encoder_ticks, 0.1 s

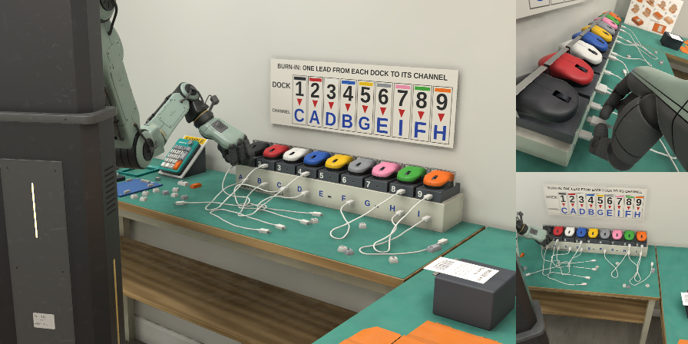R joints 6 20 91 -46 -105 107, 602 -220 84, 29 -22 -93, -51 -86 4, 2, tips 23 41 129, 25 68 131, 9 54 76, -14 51 67. Torso joints 635. Base. Camera -1298 -672 552, 95 20 -24, 21 -98 0
2120,2273,3085,1526,855,3262,2,23,41,129,25,68,131,9,54,76,-14,51,67,635,0,0,2048

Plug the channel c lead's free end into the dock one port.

2123,2281,3072,1528,862,3265,0,24,50,124,26,59,125,9,54,76,-14,51,67,635,0,0,2048
